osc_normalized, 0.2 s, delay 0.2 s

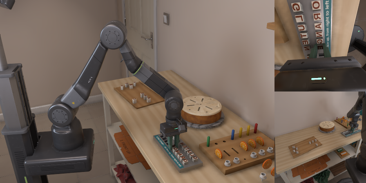R 549 -135 36, 0 0 -100, -96 -29 0, 19. Base. Camera 340 -1179 802, 5 91 -42, 100 -7 -4

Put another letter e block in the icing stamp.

[0.000, 0.000, 0.000, 0.000, 0.000, 0.000, 0.38, 0.000, 0.000, 0.000]
